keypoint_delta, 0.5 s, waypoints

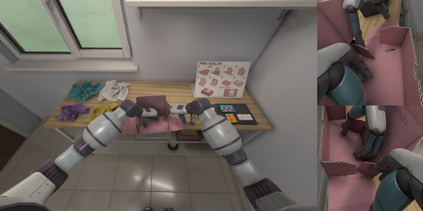R 121 705 478, 3 99 14, -87 -4 50, 118, tips 21 -14 152, 31 124 155, -2 124 155. L -54 733 459, -1 100 0, -83 0 -55, 69, tips 21 -9 153, 29 -96 153, 6 -100 153. Base. Head 1 50. Camera 1515, 0 76 65, 100 0 0

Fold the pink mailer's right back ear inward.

R483518504524492523501505499t500500500i499505499m512513497 L502519500490497493499504497t501496500i501493501m500497500 B500500500
